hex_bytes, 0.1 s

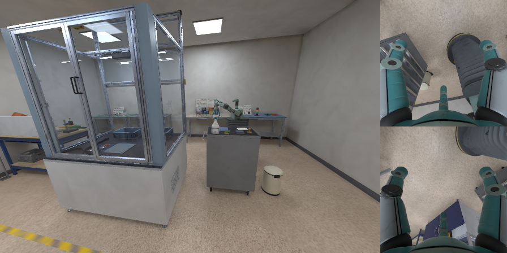R 586 425 2976, 0 100 0, -3 0 -100, 142, tips 0 -82 147, 71 41 147, -71 41 147. L 523 452 2616, 0 100 0, 3 0 100, 142, tips 0 82 147, 71 -41 147, -71 -41 147. Base. Camera 710, -1 26 97, 100 3 0

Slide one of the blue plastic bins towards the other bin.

80080080080080080000080080080080080080080080080080080080080080080000080080080080080080080080080093D7C485A
